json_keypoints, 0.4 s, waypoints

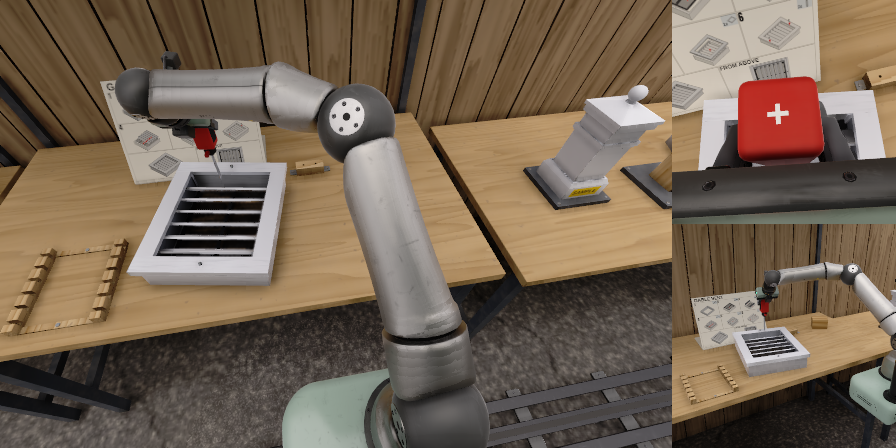R 682 340 278, 69 -11 -71, -16 -99 1, 42. Base. Camera 7 137 696, 62 -10 -78, -17 -99 0
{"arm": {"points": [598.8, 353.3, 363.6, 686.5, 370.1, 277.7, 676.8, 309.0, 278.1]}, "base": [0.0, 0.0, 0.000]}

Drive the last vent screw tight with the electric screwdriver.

{"arm": {"points": [674.5, 339.9, 355.7, 761.8, 352.5, 270.3, 754.1, 301.6, 270.5]}, "base": [0.0, 0.4, 0.000]}
